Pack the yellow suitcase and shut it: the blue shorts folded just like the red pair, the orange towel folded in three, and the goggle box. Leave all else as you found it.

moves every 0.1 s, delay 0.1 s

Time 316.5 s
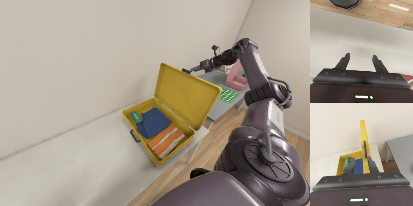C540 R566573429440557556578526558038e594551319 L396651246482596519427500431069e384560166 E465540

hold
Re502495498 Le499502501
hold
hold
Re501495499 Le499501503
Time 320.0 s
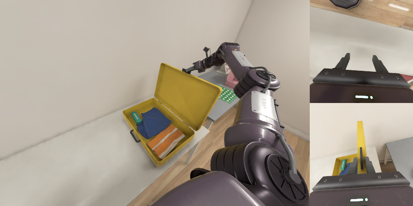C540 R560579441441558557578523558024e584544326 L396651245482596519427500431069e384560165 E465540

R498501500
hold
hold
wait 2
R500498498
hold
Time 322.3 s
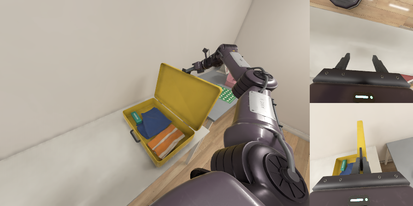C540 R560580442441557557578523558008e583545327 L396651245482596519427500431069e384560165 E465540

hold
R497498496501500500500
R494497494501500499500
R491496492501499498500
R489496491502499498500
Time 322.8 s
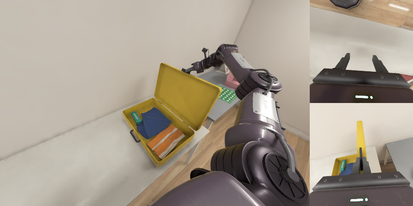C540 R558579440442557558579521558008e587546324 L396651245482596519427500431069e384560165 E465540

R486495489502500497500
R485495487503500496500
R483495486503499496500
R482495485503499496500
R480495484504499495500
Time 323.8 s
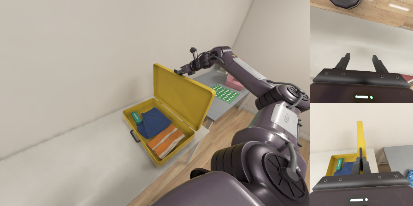C540 R538576426454558567580496559008e600552312 L396651245482596519427500431069e384560165 E465540

R478500482504499495500
R478501482504499495500
R478501483504500495500
R479502483503500495500
R479503483503499495500
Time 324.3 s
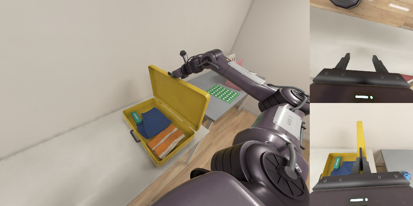C540 R527577417461557572579481558008e601552311 L396651245482596519427500431069e384560165 E465540

R479504483504499495500
R478505482504500494500
R479505482504500495500
R480506483503500495500
R480507483503499495500
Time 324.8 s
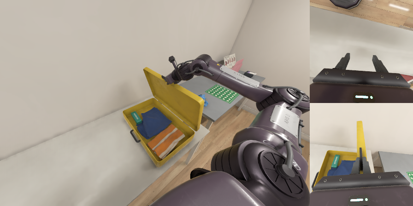C540 R515581408468555577576467556008e600552313 L396651245482596519427500431069e384560165 E465540

R480507483504499495500
R480508483504500495500
R480509484504500495500e488494512
R480509484504500495500
R481510484504499495500
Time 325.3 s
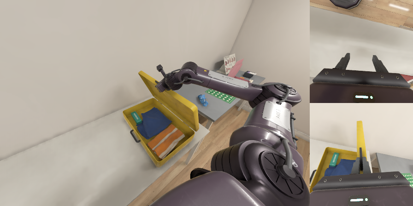C540 R504586400474552582571453552008e595550318 L396651245482596519427500431069e384560165 E465540

R481511484503499495500
R481512484503500495500
R482512485504500495500
R483512486504500495500
R485511487503499496500e481494514
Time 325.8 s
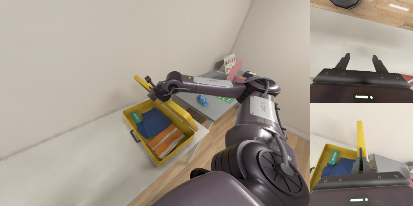C540 R494594393480547586565441548008e585549326 L396652245482596519427500431069e384560165 E465540

R487510489502499497500e482494512
R488509490502500497500e480499511
R490508491502500498500
R492506492501499498500
R494504494501499499500
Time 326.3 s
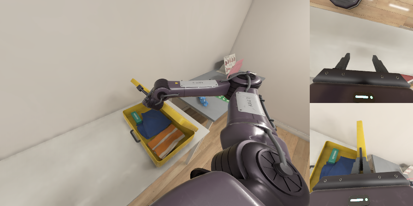C540 R489599389483544588560434545008e576548331 L396651245482596519427500431069e385560165 E465540

R495503494501500500500
R497501496
hold
hold
R498500497
R497502496500499500500
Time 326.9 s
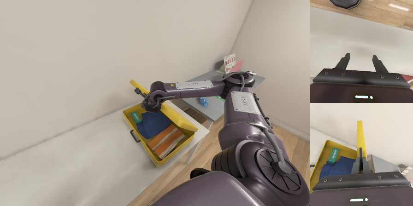C540 R487600388484543589559432544008e573548333 L396651245482596519427500431069e384560165 E465540

R494505495501499499500
R492507493501500498500
R490509492502500498500
R489511491502499497500
R488514490503499497500
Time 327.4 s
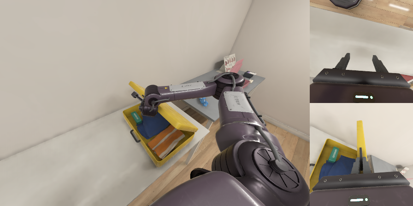C540 R484604385486541590556428541008e564551337 L396651245482596519427500431069e384560165 E465540

R487516489503500496500
R488515490503500496500
R487513490502499497500e481526501
R489513491502499497500e495540496
R490515490503499497500e498542491
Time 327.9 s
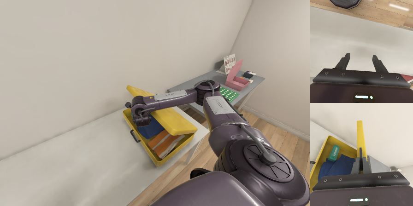C540 R477613381489536593549421536008e552568338 L396651246482596519427500431069e385560166 E465540

R491518489503500495508e496533493
R490519488503500495500e491521495
R491519489503500495500e488513497
R491519489503500496500e485508499
R491520490503500496500e482504500
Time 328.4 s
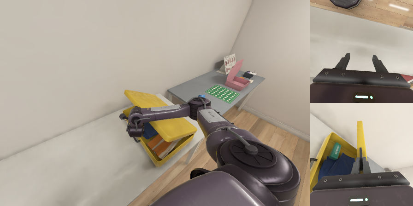C540 R471623376493529595540413529008e547580335 L396651245482596519427500431069e385560165 E465540

R492520490503500495500e481503499
R493520491504500494500e480503499
R493521491504500494500
R493521491504500495500
R494521491503500495500
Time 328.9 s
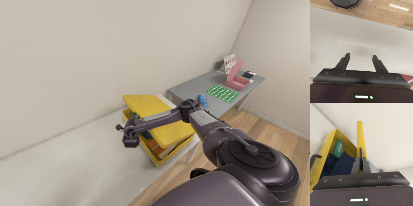C540 R466635372495522597531408522008e536583333 L396651245482596519427500431069e385560165 E465540

R494521491504500494500
R495522492504500494500
R495522492503500495500
R495522492503500495500
R496523492504500494500
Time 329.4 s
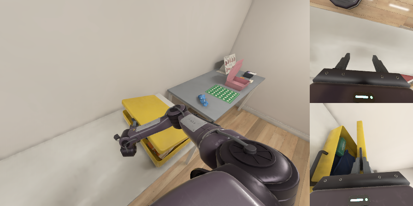C540 R463648370498515599521403515008e524588328 L396651245482596519427500431069e385560165 E465540

R496523493504500494500
R497521493503499495500
R498519494503499496500
R498517494503500496500
R499514495502500497500
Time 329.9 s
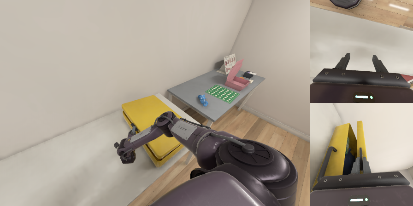C540 R461660368498507600511401508008e513593320 L396651245482596519427500431069e385560165 E465540

R499511496502500497500
R500508497
R500505497501499499500
hold
R501499498500500500500
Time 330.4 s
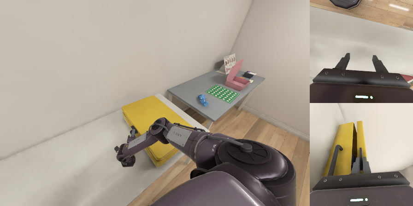C540 R460666367498504600506400504008e509595317 L396651245482596519427500431069e385560165 E465540

hold
hold
R501499499
R502501499
R503503500501500499500
R504504500
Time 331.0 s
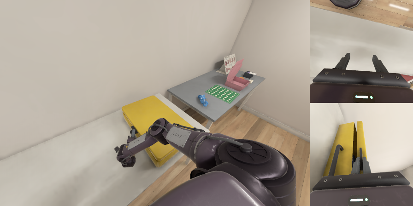C540 R460666367499504600506400504008e508596316 L396651245482596519427500431069e385560165 E465540

R504503500501500499500
R504504500
R504504500501501499500
R504503500
R502499499500500500500
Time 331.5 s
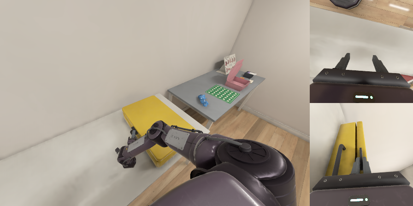C540 R460669367499502600504400502008e507597313 L396651245482596519427500431069e385560165 E465540

R503497500
hold
hold
hold
hold
hold
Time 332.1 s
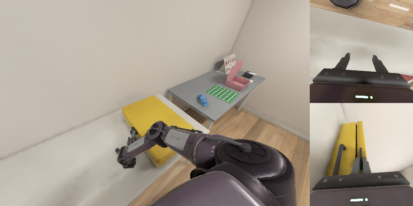C540 R460669367498503600504400503008e507597314 L396651245482596519427500431069e385560165 E465540

R505499501501501499500
R505500501
R505501501
R504501501
R504501501
R505501501
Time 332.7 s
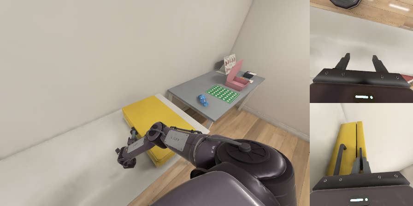C540 R460670367499502600503400502008e507597313 L397651245482596519427500431069e385560166 E465540

R505501501
R505501501
R505501501
hold
R505500501
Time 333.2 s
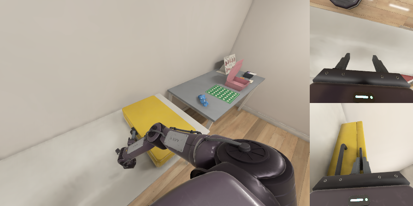C540 R460671367499502600503400502008e506598312 L397651245482596519427500431069e385560166 E465540

R505501501
hold
hold
R505501501
hold
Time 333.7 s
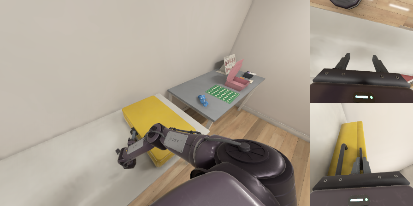C540 R460671367498502600503400502008e506598312 L396651246482596519427500431069e385560166 E465540

hold
R502499500500500500500
hold
hold
R502499500
R502499500500500501518
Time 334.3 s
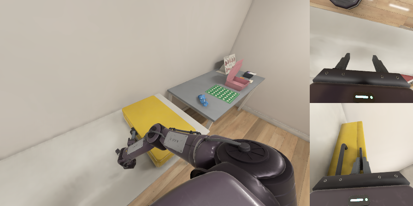C540 R460671367498502600502400502008e506598312 L396651245482596519427500431069e385560166 E465540

R503499500
R504500501499501501500
hold
hold
hold
R502499500500500500500
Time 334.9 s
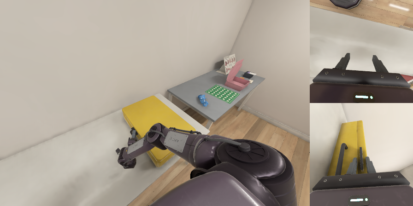C540 R460671368499502600503400502026e506598312 L396651245482596519427500431069e385560166 E465540

hold
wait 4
R502499499
R500499496
R499500492
R497500487
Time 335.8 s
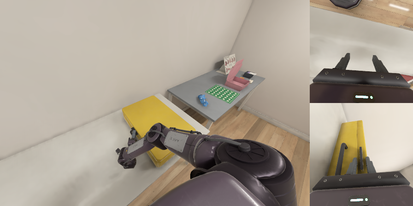C540 R460671366499502600503400502026e506598312 L396651245482596519427500431069e385560166 E465540

R496499484
R495497481499500501500
R496496479499500502507
R499491479498499504500
R501486481496499506513
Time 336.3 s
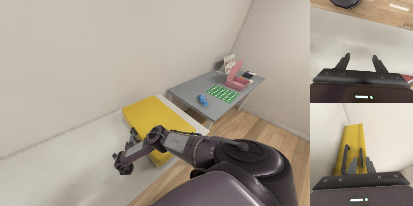C540 R457670357499504600505400504026e508600312 L396651245482596519427500431069e385560166 E465540

R502480483495499507500
R502476483495499507515
R503474484496499507500
R504475485496499507507
R505477486496497508500
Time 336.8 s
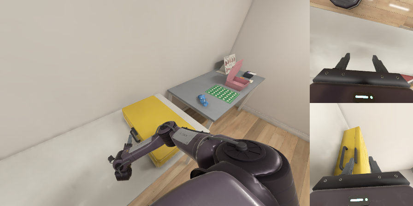C540 R458658347495513599518403514051e522601319 L396651246482596519427500431069e385560166 E465540

R506478486496496510507e520493513
R507478485496496510500e518489514
R507478485496495510507e517488513
R508479486496495510500e515487513
R508479486496495510507e514488511
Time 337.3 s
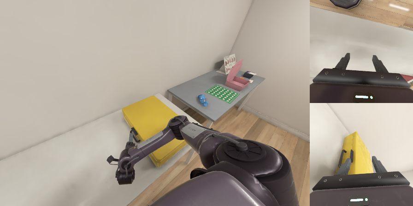C540 R460646339484520597534409525066e533596326 L396651245482596519427500431069e385560166 E465540

R508478486496496510500e514488509
R509479486496496510505e513488509
R508481488497496509500
R507485491498497507500
R506488493498498505500
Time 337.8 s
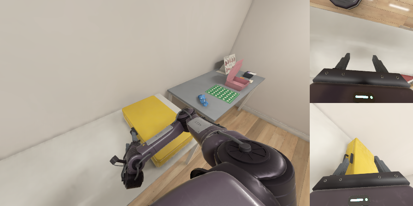C540 R464635332472523593547419535078e540590330 L396651246482596519427500431069e385560166 E465540

R505492495499498504500
R503495497
hold
hold
hold
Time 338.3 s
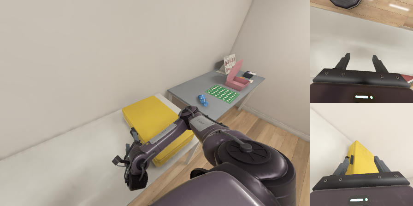C540 R465632330469523592550421537078e542589331 L396651246482596519427500431069e385560166 E465540

hold
R502500500
R503501502
hold
hold
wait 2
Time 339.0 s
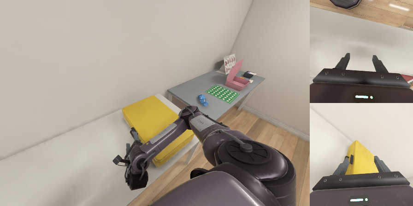C540 R466633331469523592550421537078e542589331 L396651245482596519427500431069e385560166 E465540

hold
hold
hold
hold
hold
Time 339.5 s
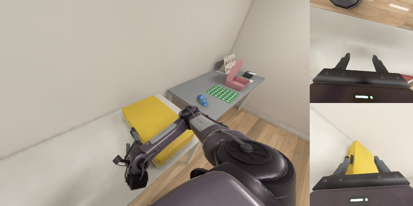C540 R466633331469523592550421537078e542589331 L396651246482596519427500431069e385560166 E465540

hold
hold
hold
hold
hold
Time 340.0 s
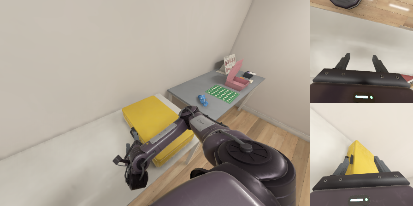C540 R466633331469523592550421537078e542589331 L396651245482596519427500431069e385560166 E465540

done
